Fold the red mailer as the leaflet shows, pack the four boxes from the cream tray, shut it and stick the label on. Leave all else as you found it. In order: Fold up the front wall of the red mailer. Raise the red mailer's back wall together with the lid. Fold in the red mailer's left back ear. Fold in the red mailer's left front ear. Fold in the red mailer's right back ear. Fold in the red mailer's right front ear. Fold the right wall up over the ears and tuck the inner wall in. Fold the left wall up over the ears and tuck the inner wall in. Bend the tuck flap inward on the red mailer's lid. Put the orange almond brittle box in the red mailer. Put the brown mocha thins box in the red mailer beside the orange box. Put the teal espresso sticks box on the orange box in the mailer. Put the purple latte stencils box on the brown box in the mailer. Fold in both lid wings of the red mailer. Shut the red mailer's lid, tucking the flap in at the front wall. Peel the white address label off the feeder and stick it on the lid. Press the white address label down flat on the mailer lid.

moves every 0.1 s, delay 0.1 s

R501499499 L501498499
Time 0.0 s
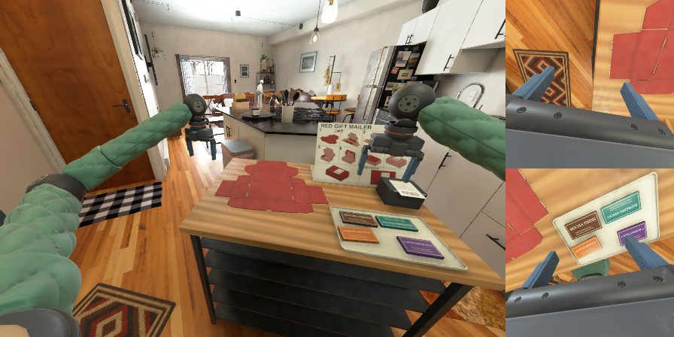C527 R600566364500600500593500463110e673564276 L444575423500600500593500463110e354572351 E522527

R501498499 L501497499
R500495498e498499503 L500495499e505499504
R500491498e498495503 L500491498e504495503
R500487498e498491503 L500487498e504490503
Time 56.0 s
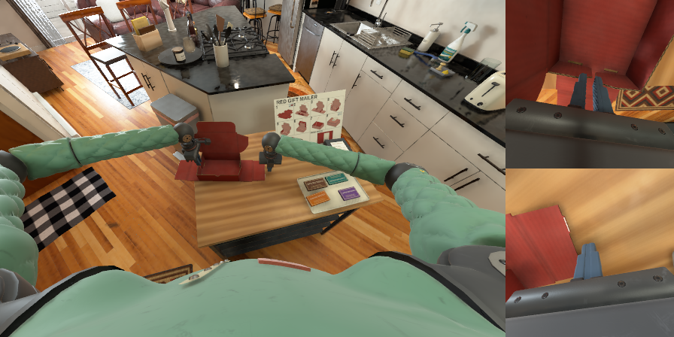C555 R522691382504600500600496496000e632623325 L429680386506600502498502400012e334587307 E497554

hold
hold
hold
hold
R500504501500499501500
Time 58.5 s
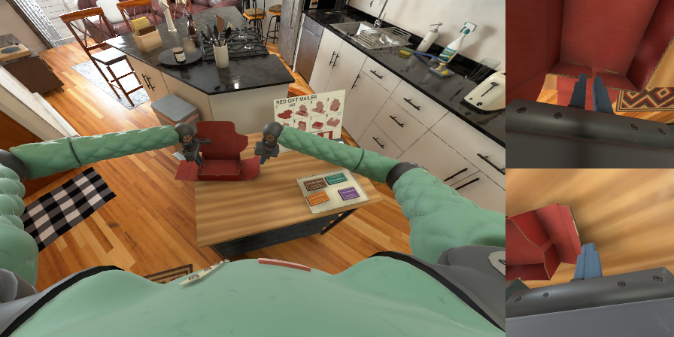C555 R513677384483599501599517498000e633622325 L429680387506600502498502400012e334586308 E497554

R521532499500500490500e497502501
R513531499500500487500e488502508
R507526500500500487500
R502515499500500491500
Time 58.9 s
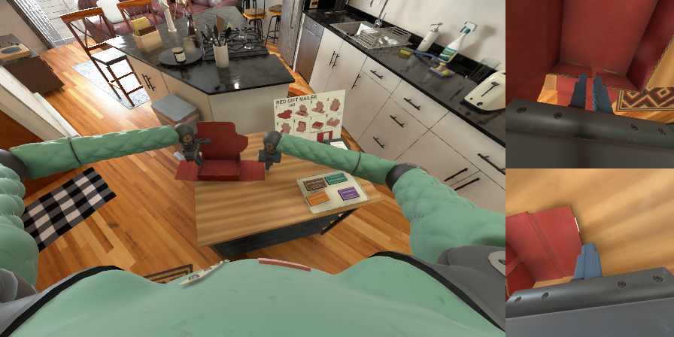C555 R520692384500600500600500499000e631624325 L429681387506600502498502400012e334587308 E497554

hold
hold
hold
R495500500501501502500
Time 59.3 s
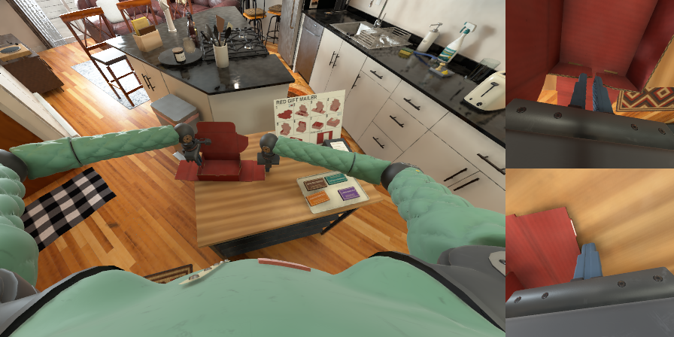C555 R520693383503600500600497498000e630624326 L429681387506600502498502400012e334586308 E497554

R490500499502501505500
R490493498503500510500
R492484498504499515500
R487475497505499520500
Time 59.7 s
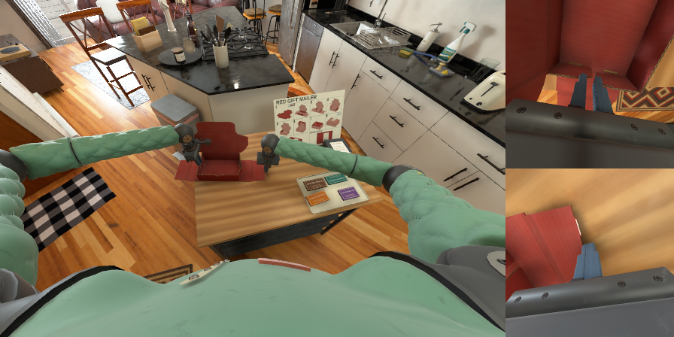C555 R517691383491599504600509498000e633625322 L429681387506600502498502400012e334586308 E497554

R482471497506498522515
R477470496508497525500
R475474495509497526540e517505478
R474479495508497521500
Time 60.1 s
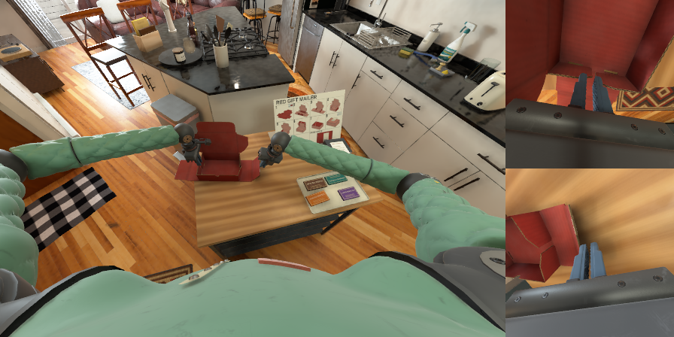C555 R511680383463592512593537503016e640625316 L429681387506600502498502400012e333586308 E497554

R476485497507497514500
R483491498505498508500
hold
hold
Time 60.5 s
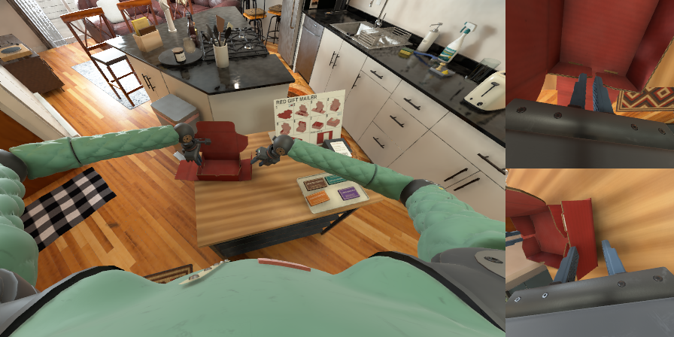C555 R503675382447583519585552509040e642628311 L429680387506600502498502400013e334586308 E497554

hold
R489502499502499503520
R479505500503499506529
R473507500503498508500
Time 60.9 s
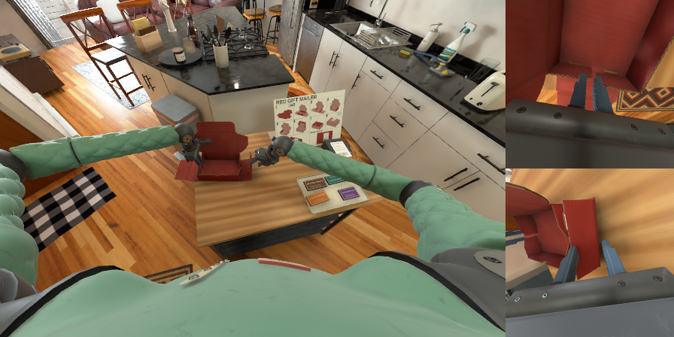C555 R501676382445581520583554511040e642629311 L429681387506600502498502400012e333586308 E497554

R474507501503498508516
R474506501504498507500
R473505502505499505492
R473502503505500501500
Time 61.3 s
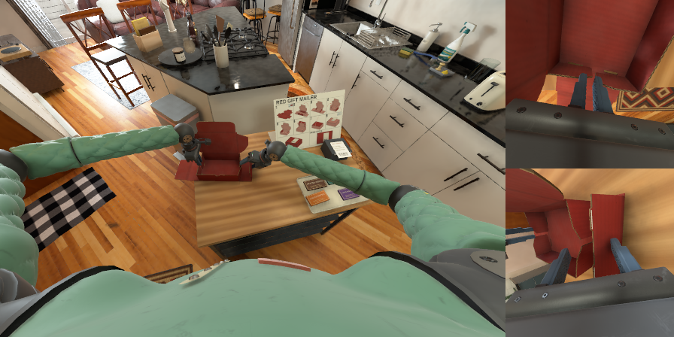C555 R490679383437574522577562516061e636635310 L429681387506600502498502400012e334587308 E497554

R473500504506502496500
R475499504507504489500
R478500504507506484500e464508521
R483501505508508480503
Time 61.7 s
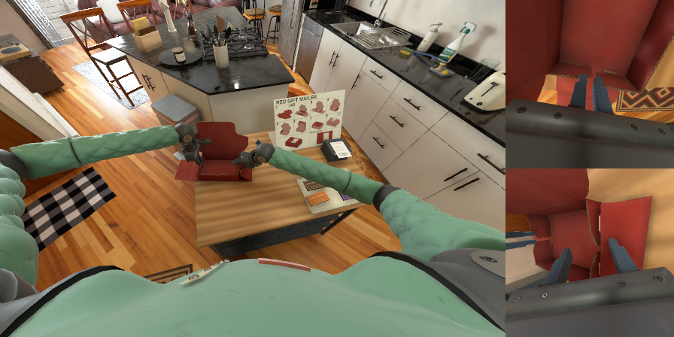C555 R480680384445578530583552518061e626640313 L429681387506600502498502400012e334587308 E497554

R489503506509509479500
R494506505508510479500
R498507505508511480490
R501508505508510482500
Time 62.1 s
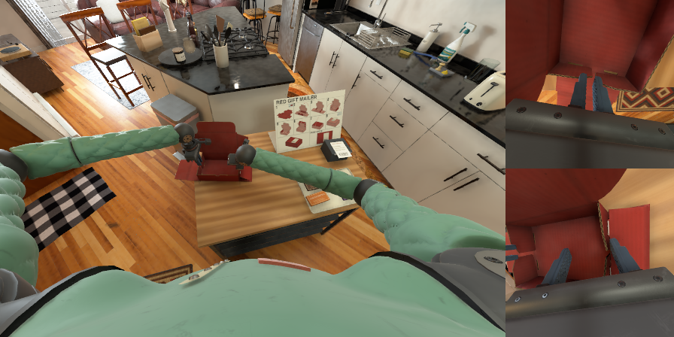C555 R476681387473585544596525511064e612643321 L429681387506600502498502400012e334587308 E497554

R504510504508509484483e474502511
R503512504507508488500e480501508
R503513505507506492491
R506514506507503496500
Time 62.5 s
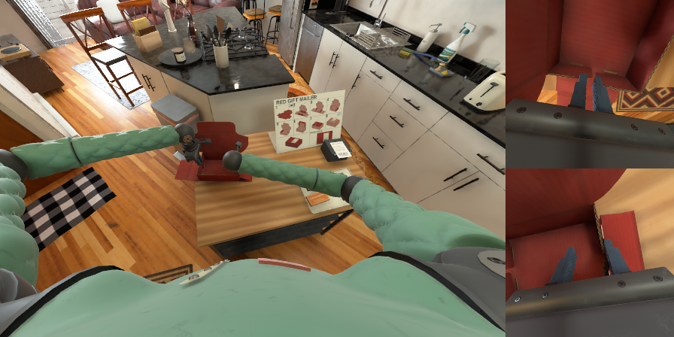C555 R477685388498583556600502500040e601644326 L429681387506600502498502400012e334587309 E497554

R506514505506501499496 L500516495497500501503
R508514504503501499500 L500515496
R507513504501501499488 L500514496497500502504
R509512504499500500500 L499513496
